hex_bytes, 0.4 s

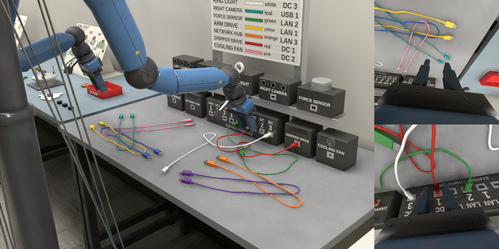R 189 596 1426, 33 90 27, -64 0 76, 34. L -363 484 1619, 27 94 18, -58 1 81, 34. Base. Camera 654, -2 38 93, 100 5 0

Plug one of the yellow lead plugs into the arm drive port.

9D170B4AF7DB84D766A3D8CE82097B6AA9452FAA3D800800800
